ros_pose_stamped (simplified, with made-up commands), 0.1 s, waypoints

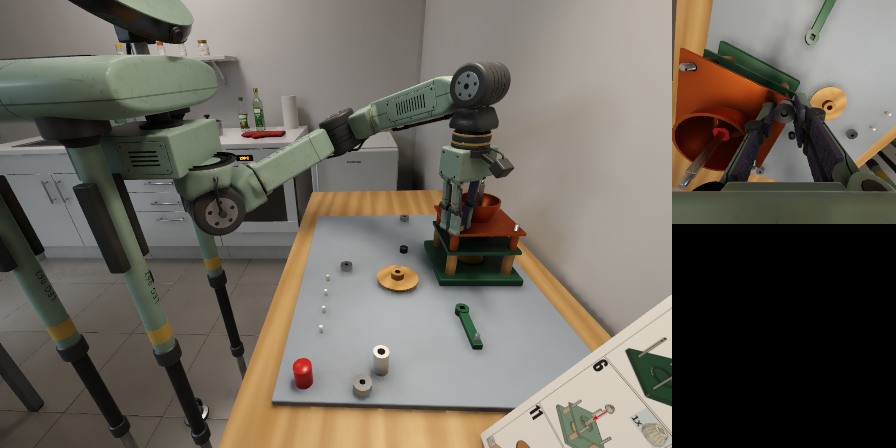R 747 -60 154, 0 0 -100, -89 -45 0, 26. Base. Camera 551 -617 429, -7 89 -45, 100 6 -4
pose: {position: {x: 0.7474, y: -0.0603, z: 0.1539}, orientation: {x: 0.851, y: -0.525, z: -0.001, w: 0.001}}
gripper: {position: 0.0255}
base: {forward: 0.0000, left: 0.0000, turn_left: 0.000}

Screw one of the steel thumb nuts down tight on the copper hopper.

pose: {position: {x: 0.7465, y: -0.0598, z: 0.1557}, orientation: {x: 0.753, y: -0.659, z: -0.001, w: 0.000}}
gripper: {position: 0.0171}
base: {forward: 0.0000, left: -0.0002, turn_left: 0.000}
